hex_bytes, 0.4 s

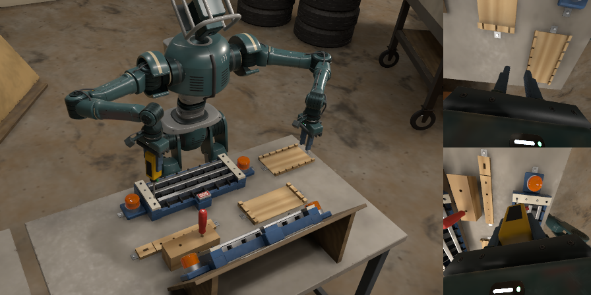R -165 1039 1218, 0 100 0, -77 0 63, 42. L 414 1112 1478, 0 100 0, -43 0 90, 30. Base. Camera 1296, 4 61 79, 100 -7 0

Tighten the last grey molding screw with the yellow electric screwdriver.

7F67FE8A5800800800B5D800800800800800800B93800800800
